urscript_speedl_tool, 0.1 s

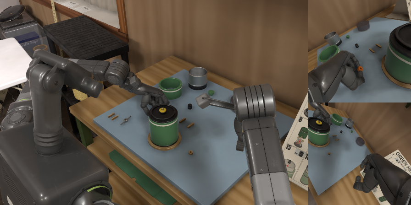R 188 560 586, -1 100 0, 33 1 94, 16, tips 17 25 106, 17 69 108, 6 44 74, -10 40 66, -21 39 59. L -30 721 914, 16 94 -30, -89 0 -46, 4, tips 18 -33 106, 19 -60 107, 7 -44 68, -10 -41 60, -21 -41 54. Base. Camera 745, -4 59 81, 100 6 0

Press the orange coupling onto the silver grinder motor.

speedl(in_tool([0.000, 0.000, 0.000, 0.00, 0.00, 0.00]), a=5) # right
rq_move(212) # right
set_thumb([0.000, 0.000, 0.000]) # right
set_index([0.000, 0.000, 0.000]) # right
set_middle([0.000, 0.000, 0.000]) # right
set_ring([0.000, 0.000, 0.000]) # right
set_little([0.000, 0.000, 0.000]) # right
speedl(in_tool([-0.008, -0.002, 0.009, 0.00, 0.00, 0.00]), a=5) # left
rq_move(249) # left
set_thumb([0.000, 0.000, 0.000]) # left
set_index([0.000, 0.000, 0.000]) # left
set_middle([0.000, 0.000, 0.000]) # left
set_ring([0.000, 0.000, 0.000]) # left
set_little([0.000, 0.000, 0.000]) # left
set_base([0.000, 0.000, 0.00])
